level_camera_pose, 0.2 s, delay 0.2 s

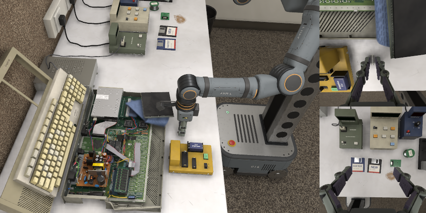R 57 711 1309, -35 94 1, 5 0 100, 106. L 116 904 668, 0 100 0, 4 0 100, 15. Camera 926, 3 76 65, 100 -4 0
R514678577465594501505500600106 L529726417500600500504500600015

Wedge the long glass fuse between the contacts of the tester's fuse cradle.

L529727417500600500503500600015
